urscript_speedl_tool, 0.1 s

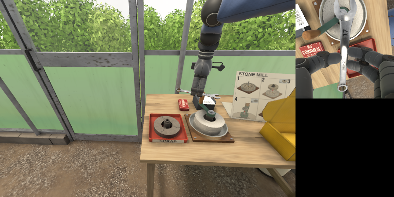R 251 312 538, 1 100 -1, -43 -1 -90, 10, tips 0 -18 159, 15 14 161, -15 14 161. Base. Head 7 32. Camera 1332, 0 54 84, 100 0 0

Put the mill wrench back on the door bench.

speedl(in_tool([-0.215, -0.086, -0.018, 0.01, 0.01, -0.28]), a=5)
rq_move(255)
set_thumb([0.000, 0.000, 0.000])
set_index([0.000, 0.000, 0.000])
set_middle([0.000, 0.000, 0.000])
set_base([0.000, 0.000, 0.00])
set_head([0.00, 0.00])
